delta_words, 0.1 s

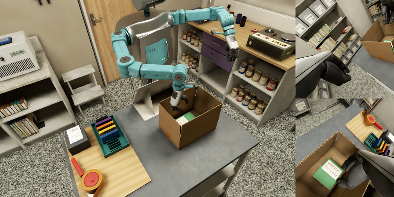R 145 743 707, 50 82 28, -71 57 -42, 34, tips 15 22 124, 21 71 125, 4 71 125. L 456 639 984, 2 100 -9, -26 9 96, 6, tips 15 -36 124, 21 -57 125, 4 -57 125. Base. Camera 972, -5 69 72, 100 7 0

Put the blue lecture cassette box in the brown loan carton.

R left 28 up 35 near 12 tipnear 2 ccw 4 close 6t501503499i500499500m500499500 L right 0t500500500i500500500m500500500 B500500500
